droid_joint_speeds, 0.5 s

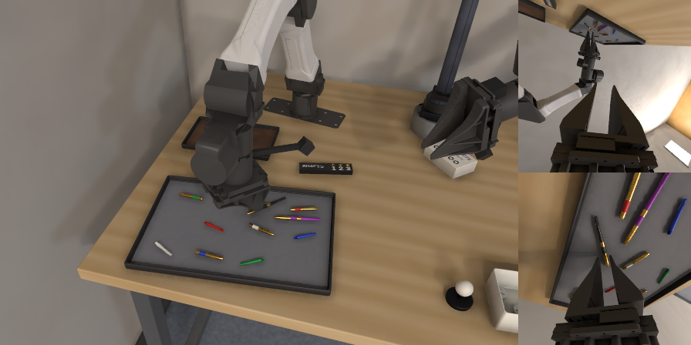R joints 4 31 86 62 92 38, 425 -253 824, 0 -3 -100, 56 83 -2, 18. L joints 51 -24 149 -19 91 4, 294 14 946, 62 -73 -27, 75 66 -6, 26. Camera 958 12 1398, -69 -33 -64, -43 90 0

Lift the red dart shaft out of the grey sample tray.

[-0.20, 0.08, -0.41, 0.29, -0.04, 0.95, 0.71, 0.00, 0.00, 0.00, 0.12, 0.34, 1.62, 0.65]
